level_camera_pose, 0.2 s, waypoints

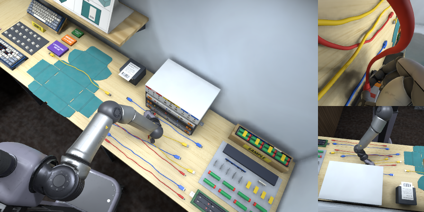R 26 1111 507, 41 71 57, -81 0 58, 3, tips 15 26 91, 16 45 92, 5 38 52, -9 36 47. Base. Camera 1130, 5 89 45, 100 -5 0
R506778377541571557419500558003t500500500i500500500m500500500r500500500 B500500500

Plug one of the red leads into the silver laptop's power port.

R506778377541571557419500558000t499505497i501493496
